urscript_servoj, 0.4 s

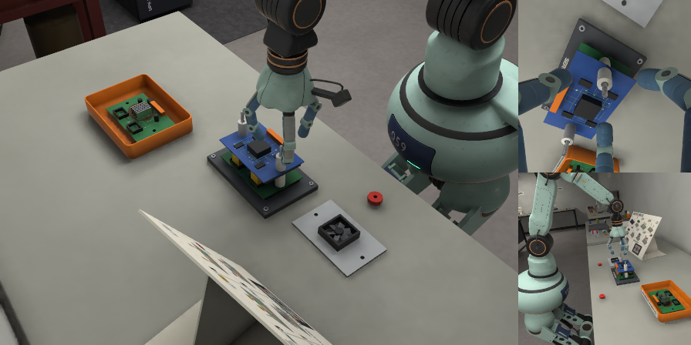R joints -7 6 116 -2 47 0, 388 45 129, 1 0 -100, 99 12 1, 68, tips 0 -42 146, 36 21 146, -36 21 146. Torso joints 212. Base. Camera 751 629 732, -34 -63 -70, -88 48 0
servoj([-0.1137, 0.1123, 2.0185, -0.0287, 0.8229, 0.0087])
rq_move(133)
set_thumb([0.000, -0.042, 0.146])
set_index([0.036, 0.021, 0.146])
set_middle([-0.036, 0.021, 0.146])
set_torso([0.212])
set_base([0.000, 0.000, 0.0000])

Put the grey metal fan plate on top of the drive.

servoj([-0.2779, 0.1138, 2.0298, -0.0701, 0.8197, 0.1985])
set_index([0.037, 0.021, 0.146])
